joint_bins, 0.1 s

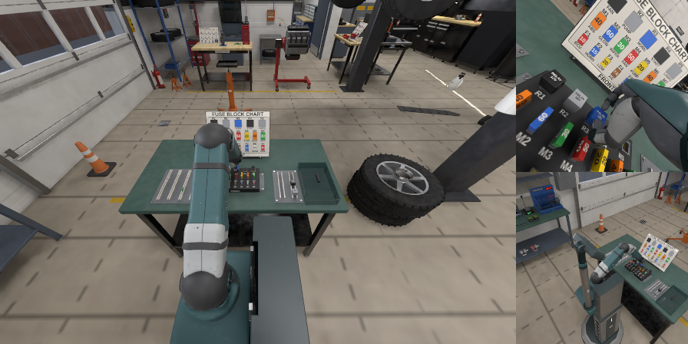R joints 90 50 92 1 0, 71 -644 74, 0 -1 -100, 0 -100 1, 13, tips 18 27 108, 18 65 107, 6 45 63. Torso joints 745. Base. Head -90 47. Camera -60 96 817, 0 -69 -73, -100 0 0

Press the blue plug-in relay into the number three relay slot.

128 129 128 127 128 0 128 128 128 128 128 128 128 128 128 128 128 128 128 128 128
